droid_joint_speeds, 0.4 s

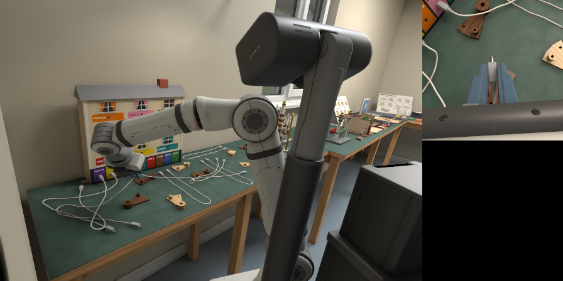R joints -65 16 95 -42 75 107, 401 392 867, 57 -30 -77, -47 -88 -1, 11. Torso joints 194. Base. Camera -331 391 1246, 89 -32 -32, -31 -95 9

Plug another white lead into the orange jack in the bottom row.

[0.13, -0.14, 0.21, -0.14, -0.56, -0.56, 1.00, 0.000, 0.000, 0.000, 0.000]
